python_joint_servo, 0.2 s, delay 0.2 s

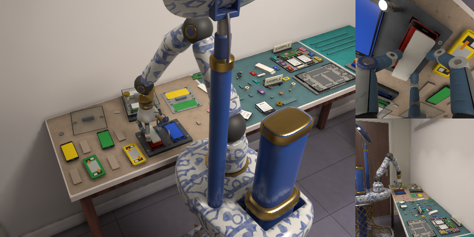R joints 2 24 29 126 -20 34 -42, 392 139 55, 0 0 -100, 12 99 0, 46, tips 0 -33 147, 26 15 147, -27 15 147. Torso joints 550. Base. Camera -597 614 1046, 65 -40 -64, -56 -83 -4
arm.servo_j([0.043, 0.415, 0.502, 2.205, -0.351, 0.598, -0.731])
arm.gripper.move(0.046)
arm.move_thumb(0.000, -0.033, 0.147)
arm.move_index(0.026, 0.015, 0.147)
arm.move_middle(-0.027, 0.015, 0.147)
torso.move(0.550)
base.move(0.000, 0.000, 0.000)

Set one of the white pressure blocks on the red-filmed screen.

arm.servo_j([0.005, 0.453, 0.467, 2.207, -0.395, 0.561, -0.687])
arm.gripper.move(0.031)
arm.move_thumb(0.000, -0.026, 0.145)
arm.move_index(0.022, 0.010, 0.145)
arm.move_middle(-0.024, 0.010, 0.146)
